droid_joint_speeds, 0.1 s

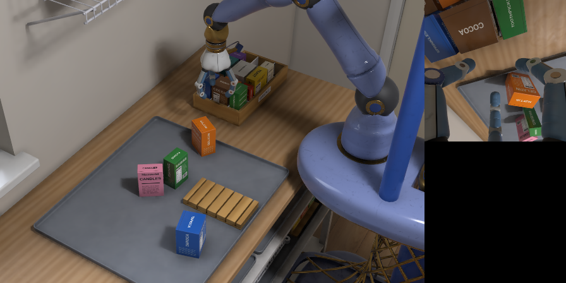R joints -16 32 -19 98 13 52 -138, 541 18 138, 1 0 -100, -65 76 -1, 67, tips 0 -41 147, 36 21 147, -36 21 146. Torso joints 573. Base. Camera -265 1371 1273, 39 -65 -65, -85 -52 1

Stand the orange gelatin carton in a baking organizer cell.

[-0.50, -0.02, 0.01, 0.08, -0.06, -0.05, -0.09, 0.53, 0.000, 0.000, 0.000, 0.000, 0.000, 0.000, 0.000, 0.000, 0.000, 0.000, 0.000, 0.000, 0.00]
